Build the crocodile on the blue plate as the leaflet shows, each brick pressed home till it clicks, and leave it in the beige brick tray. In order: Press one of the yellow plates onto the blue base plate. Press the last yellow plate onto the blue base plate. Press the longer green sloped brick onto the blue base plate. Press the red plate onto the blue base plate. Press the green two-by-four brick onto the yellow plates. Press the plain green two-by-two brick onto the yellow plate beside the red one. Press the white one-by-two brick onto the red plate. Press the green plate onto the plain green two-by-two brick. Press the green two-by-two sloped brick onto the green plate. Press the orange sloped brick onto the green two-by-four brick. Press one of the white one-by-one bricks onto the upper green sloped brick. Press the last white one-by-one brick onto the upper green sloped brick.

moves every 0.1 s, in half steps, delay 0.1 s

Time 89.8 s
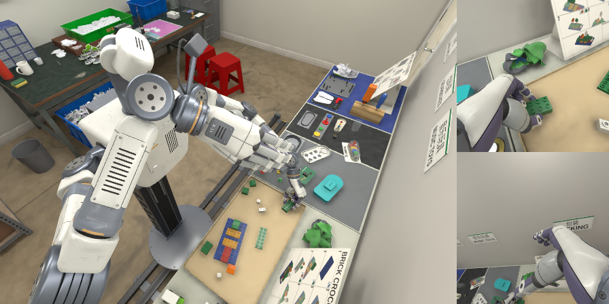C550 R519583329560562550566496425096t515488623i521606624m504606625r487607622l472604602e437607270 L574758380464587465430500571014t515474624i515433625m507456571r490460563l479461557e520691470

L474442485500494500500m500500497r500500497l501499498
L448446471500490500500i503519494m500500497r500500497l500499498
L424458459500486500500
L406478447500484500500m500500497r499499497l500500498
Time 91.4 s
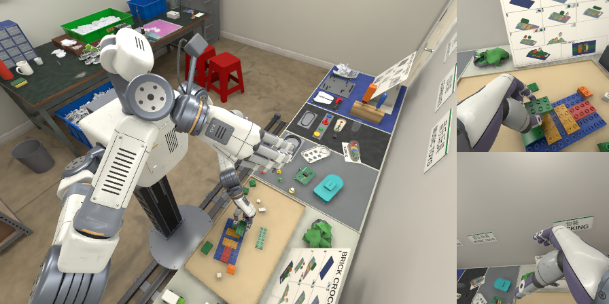C550 R519583329560562550566496425096t515488623i521606624m504606625r487607622l472604602e437607270 L512746346481587454408500538015t515474624i516433626m507455563r490458556l478459551e484716460

L467538482
L491532494
L502520500
L502506500
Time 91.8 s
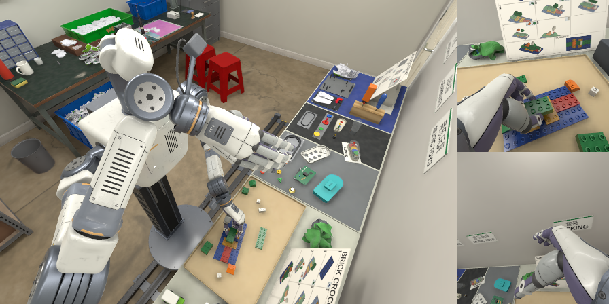C550 R519583329560562550566496425096t515488623i521606624m504606625r487607622l472604602e437607270 L504751342483587453406500534015t515474624i516433626m507455563r490458556l478459551e475720455

hold
hold
hold
L500500500500498500500
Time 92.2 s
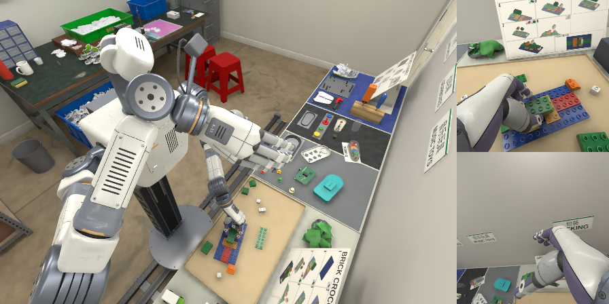C550 R519583329560562550566496425096t515488623i521606624m504606625r487607622l472604602e437607270 L504752342483587453406500534015t515474624i516433626m507455563r490458556l478459551e475720455

hold
hold
Lt502486496i501514496
L500500502t501495499i500505499
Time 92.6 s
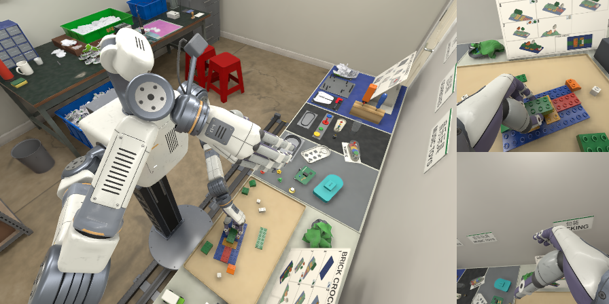C550 R519583329560562550566496425096t515488623i521606624m504606625r487607622l472604602e437607270 L505752342483587453406500533015t515474624i516433626m507455563r490458556l478459551e474720455

L501502504500496498500t500499500i501500500
Lt500499500i501500500
L499504504500494500500
L500504502
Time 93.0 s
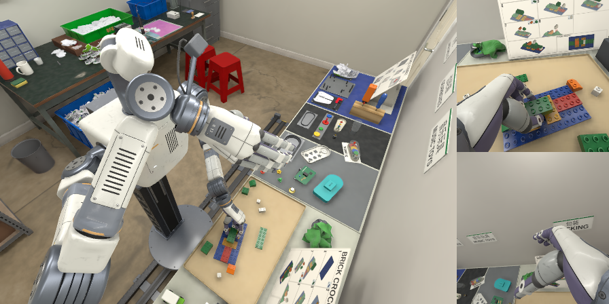C550 R519583329560562550566496425096t515488623i521606624m504606625r487607622l472604602e437607270 L505753342485587453405500532017t515475625i516431626m507455563r490458556l478459551e473720455

L500508502i500502500
L502508500i500503500
L500508500t500492498i500508498m499501511r500502510l501502508
L500506500t501476493i502523492m499501508r500502508l501502506
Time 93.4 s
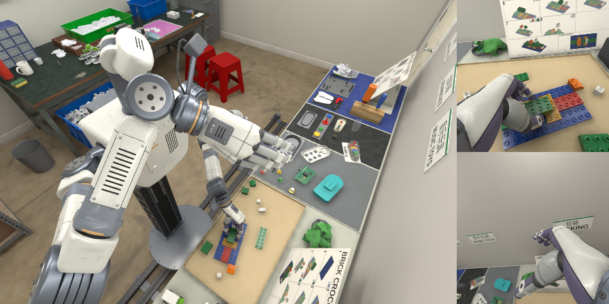C550 R519583329560562550566496425096t515488623i521606624m504606625r487607622l472604602e437607270 L505754343485587452405500530017t516475625i516431626m507455563r490458556l478459551e472720455

L500508500t503463485i505535484m500500504r500500503l500501503
L500510502502500500500t505459481i507539480m500500497r500500497l500500498
L500514502r500500497
L499518504504500501500m500500497r500500497l501499498
